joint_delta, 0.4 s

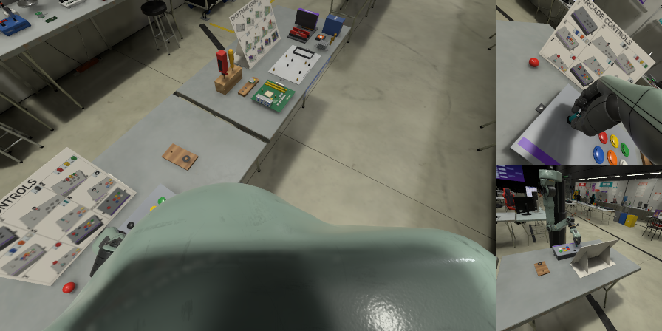R joints -70 -5 130 -14 -90 20, 258 383 896, 0 0 -100, 70 71 0, 6, tips 19 43 149, 31 71 150, 8 65 150, -14 52 67. Torso joints 655. Base. Camera 91 -19 1616, 44 -14 -89, -30 -95 0

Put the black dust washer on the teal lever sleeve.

R500528537499438484529t501485499i500515499m500518500r500496512 B500500500
